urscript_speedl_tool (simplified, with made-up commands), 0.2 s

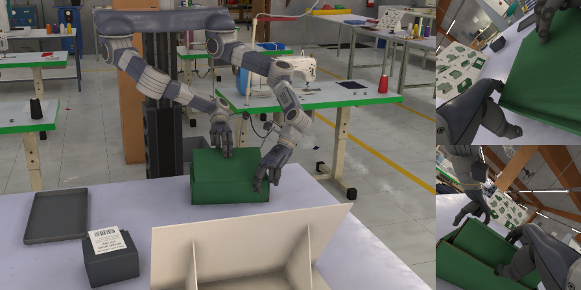R 31 621 1486, 4 83 -55, 6 -55 -83, 54, tips 15 13 125, 24 82 125, 6 82 125, -10 41 61, -22 40 56. L 161 679 1375, -6 100 -7, 69 9 72, 80, tips 15 1 124, 24 -94 125, 7 -94 125, -9 -40 66, -21 -39 59. Base. Camera 732, 0 36 93, 100 0 0

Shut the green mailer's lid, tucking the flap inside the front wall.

right: speedl(in_tool([-0.001, -0.001, -0.006, 0.08, -0.02, -0.01]), a=5)
right: rq_move(151)
right: set_thumb([-0.001, -0.008, 0.001])
right: set_index([0.001, 0.009, 0.001])
right: set_middle([0.000, 0.008, 0.002])
right: set_ring([0.000, 0.000, -0.006])
right: set_little([0.000, 0.000, -0.005])
left: speedl(in_tool([0.000, 0.000, 0.000, 0.00, 0.00, 0.00]), a=5)
left: rq_move(43)
left: set_thumb([0.000, 0.000, 0.000])
left: set_index([0.000, 0.000, 0.000])
left: set_middle([0.000, 0.000, 0.000])
left: set_ring([0.000, 0.000, 0.000])
left: set_little([0.000, 0.000, 0.000])
set_base([0.000, 0.000, 0.00])
